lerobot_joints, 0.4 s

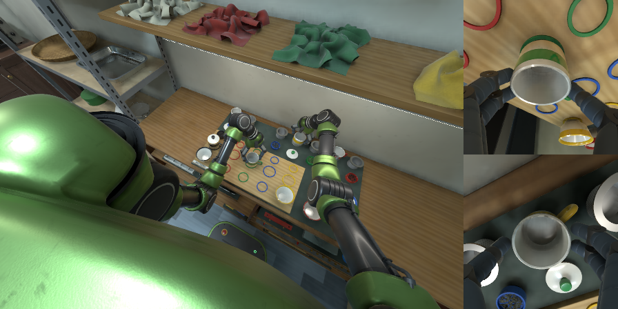R joints -11 44 51 32 -68 111, 766 -47 911, 17 -5 -98, -33 -94 0, 72, tips 0 -45 145, 12 44 147, -12 43 147. L joints 1 10 108 41 -99 147, 494 130 927, -25 -17 -95, 61 -79 -1, 58, tips 0 38 145, 12 -39 147, -12 -35 147. Torso joints 640. Base. Camera 94 34 1630, 45 25 -86, 49 -87 0
{"right_j1.pos": -10.8, "right_j2.pos": 44.4, "right_j3.pos": 50.5, "right_j4.pos": 32.1, "right_j5.pos": -68.0, "right_j6.pos": 111.3, "right_grip.pos": 57, "right_thumb_x.pos": 0.0, "right_thumb_y.pos": -45.4, "right_thumb_z.pos": 145.3, "right_index_x.pos": 11.5, "right_index_y.pos": 43.8, "right_index_z.pos": 146.6, "right_middle_x.pos": -11.5, "right_middle_y.pos": 43.3, "right_middle_z.pos": 146.6, "left_j1.pos": 0.5, "left_j2.pos": 9.8, "left_j3.pos": 107.6, "left_j4.pos": 40.6, "left_j5.pos": -99.3, "left_j6.pos": 147.2, "left_grip.pos": 46, "left_thumb_x.pos": 0.0, "left_thumb_y.pos": 37.9, "left_thumb_z.pos": 145.3, "left_index_x.pos": 11.5, "left_index_y.pos": -38.5, "left_index_z.pos": 146.8, "left_middle_x.pos": -11.5, "left_middle_y.pos": -35.1, "left_middle_z.pos": 146.6, "t1.pos": 640.1, "forward.pos": 0.0, "left.pos": 0.0, "turn_left.pos": 0.0}

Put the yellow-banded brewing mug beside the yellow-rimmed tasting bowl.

{"right_j1.pos": -10.8, "right_j2.pos": 44.5, "right_j3.pos": 50.4, "right_j4.pos": 32.1, "right_j5.pos": -68.0, "right_j6.pos": 111.2, "right_grip.pos": 52, "right_thumb_x.pos": 0.0, "right_thumb_y.pos": -40.4, "right_thumb_z.pos": 145.3, "right_index_x.pos": 11.5, "right_index_y.pos": 38.8, "right_index_z.pos": 146.6, "right_middle_x.pos": -11.5, "right_middle_y.pos": 38.3, "right_middle_z.pos": 146.6, "left_j1.pos": 0.5, "left_j2.pos": 9.6, "left_j3.pos": 107.2, "left_j4.pos": 40.6, "left_j5.pos": -98.8, "left_j6.pos": 146.8, "left_grip.pos": 34, "left_thumb_x.pos": 0.0, "left_thumb_y.pos": 32.0, "left_thumb_z.pos": 144.3, "left_index_x.pos": 11.5, "left_index_y.pos": -32.3, "left_index_z.pos": 145.7, "left_middle_x.pos": -11.5, "left_middle_y.pos": -31.8, "left_middle_z.pos": 145.5, "t1.pos": 640.1, "forward.pos": 0.0, "left.pos": -0.1, "turn_left.pos": 0.0}
